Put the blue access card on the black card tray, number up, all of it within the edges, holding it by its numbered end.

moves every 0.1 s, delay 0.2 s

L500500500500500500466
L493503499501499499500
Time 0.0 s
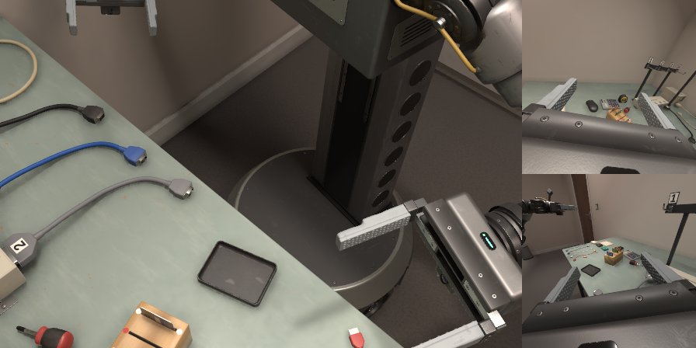C553 R444645423521507403404482478110e422655551 L526620300407507464463496593110e629659344

L482507496502499498500
L468512495503498496500
L458517494504497495500
L454519495505496494500
L455520498506496493500
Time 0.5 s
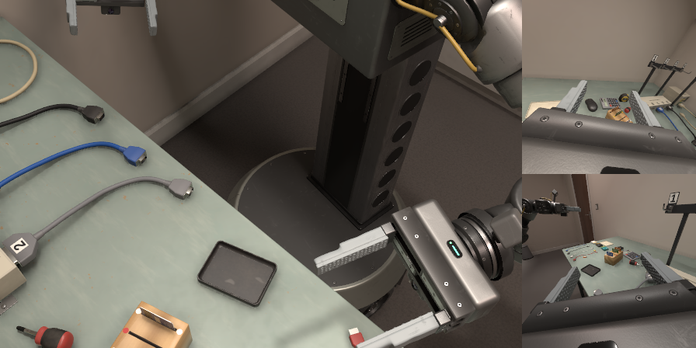C553 R444645423521507403404482478110e422655551 L516623298408512462461494592076e626656340

L459520500506496493500
L465519502505496494500
L470518503505495495500
L472518504505495495500e460500480
L470520508506495493500e446512480
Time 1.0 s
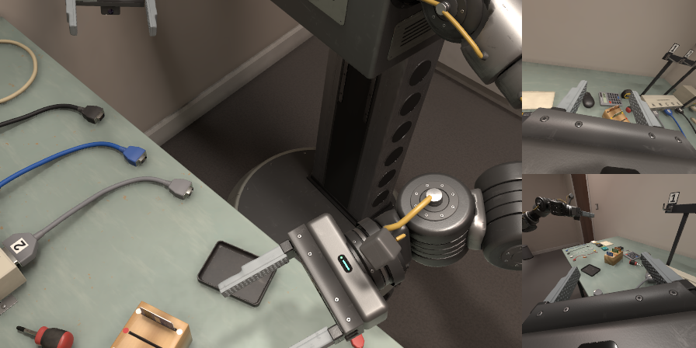C553 R444645423521507403404482478110e422656551 L495634297413526457454490588076e616639323

L467524512507495492500
L468524514507494491500
L474523517507494491500
L479520518506494492500e441485487
L481520517506494492500e449469486
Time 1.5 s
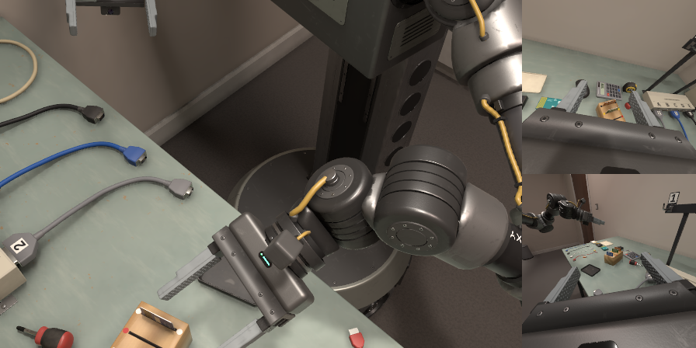C553 R444645423521507403404482478110e422655551 L479645303422541453444487582076e589642313

L485518516506494493500e459452486
L491516514505495493500e468443489
L494516515505495494500e468443494
L494516514505495494500e465447499
L493518517506494493500e455446505
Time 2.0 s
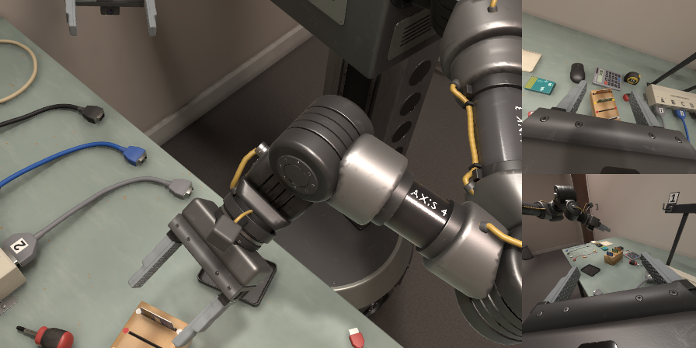C553 R444645423521507403404482478110e422655551 L471654311433555450435487574076e565625306

L495522521507493491500e446443513
L496525524507491489500e438448521
L499528524508489488500e438462527
L501529525508488487500e442471530
L502529521508488487500e452480528
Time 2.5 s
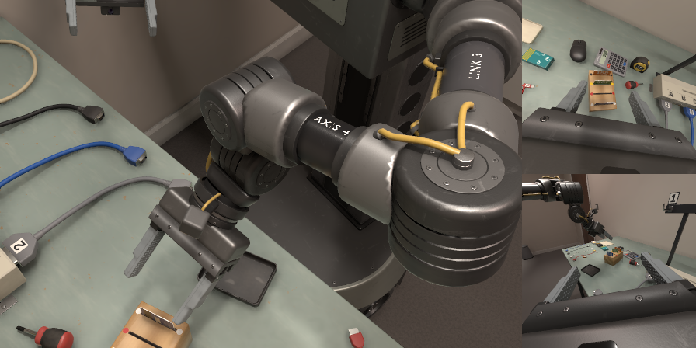C553 R444645423521507403404482478110e422656551 L468665321447568449424489564076e541597310

L502526516508488487500e462487525
L502521510507490490500e475494517
L502516506505493492500e484498511
L501509502503496496500
L500503501
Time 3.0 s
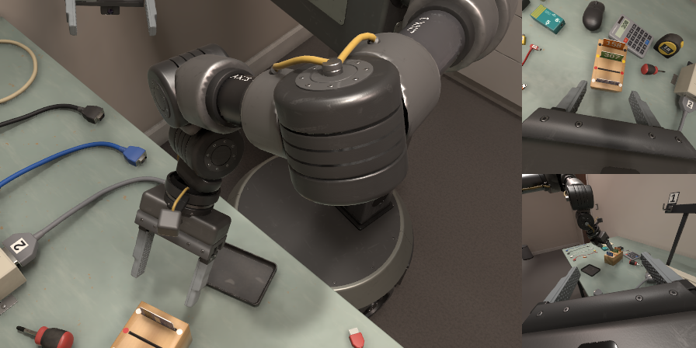C553 R444645423521507403404482478110e422655551 L469678329473583451412498547076e518588323

hold
hold
L498507497e498499502
L496514492500500499500e496500503
L494518489e496507501
L494519489e499513497
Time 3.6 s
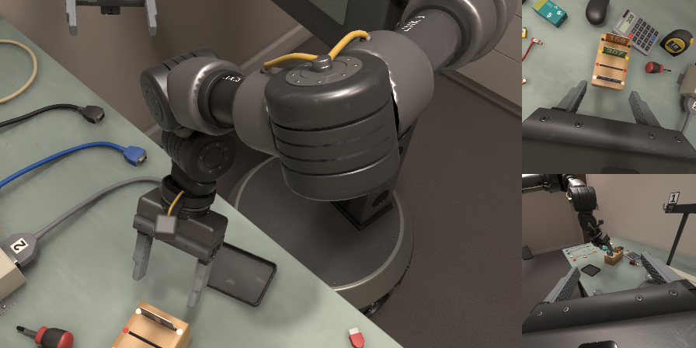C553 R444645423521507403404482478110e422655551 L469681329476584452410499545076e516588324

L496516491e501513496
L497512493e501509497
L498506497
hold
hold
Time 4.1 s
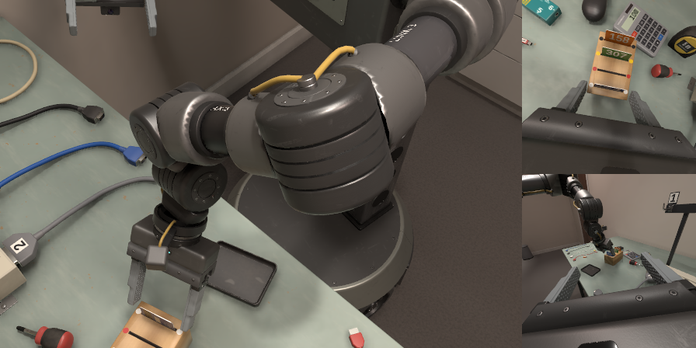C553 R444645423521507403404482478110e422655551 L466689324477585452410501544076e515593324

L501499500500500500474
hold
L500500500
hold
hold
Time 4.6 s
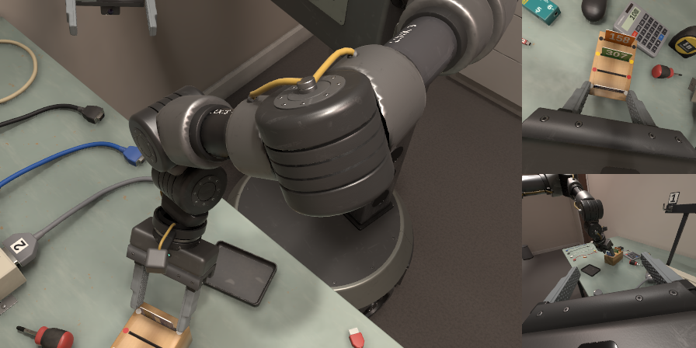C553 R444645423521507403404482478110e422655551 L466689324477584452410500544057e515593323

hold
L500500500500500500495
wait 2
L500492500
L500484500
L500476500
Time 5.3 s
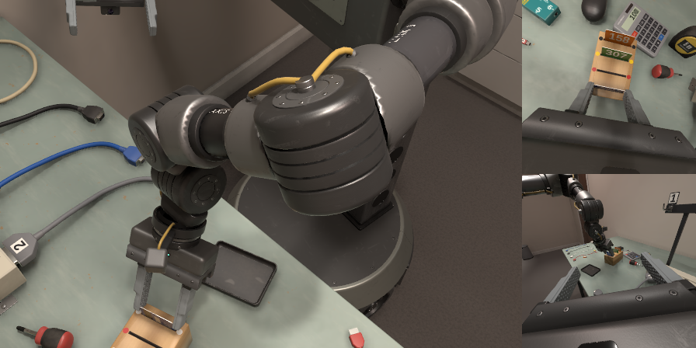C553 R444645423521507403404482478110e422655551 L466689324477584452410501544053e515593324

L500472500
L500467499
L500466500501499501500e509467506
L500465500502498502500e511463508
L500466501504497504500e516469504
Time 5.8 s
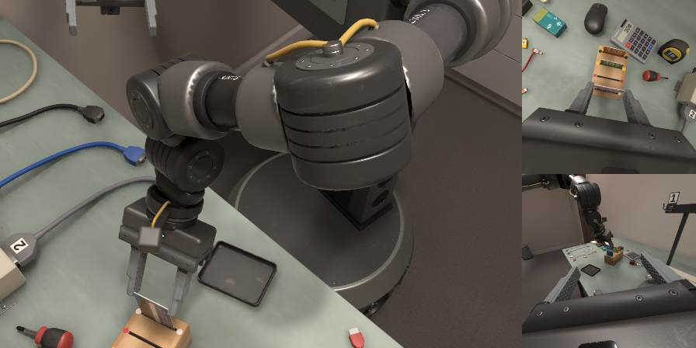C553 R444645423521507403404482478110e422655551 L466676324476584452410500544053e518584324

L501475501507494506500
L502485501509491509500
L504493501511490511500
L505495503511489511500
L507496505512489510500e526509484
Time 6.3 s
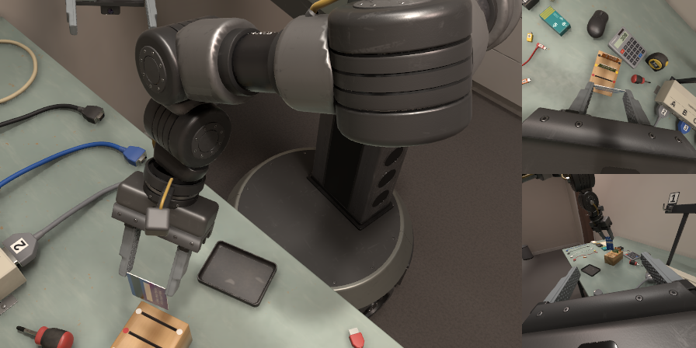C553 R444645423521507403404482478110e422656551 L467663325472586458407486534053e527572324

L508497506512489510500
L510501507513489510500
L511503507513490509500
L513504508513490508500
L514505510514489508500
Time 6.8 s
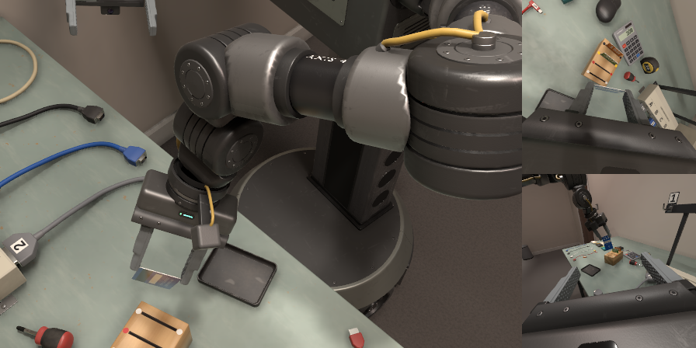C553 R444645423521507403404482478110e422656551 L471662328462588471407464510053e540576316

L515506511514489508500
L515508511514489507500
L516510511514489507500
L517512511515489506500
L517512511515490506500
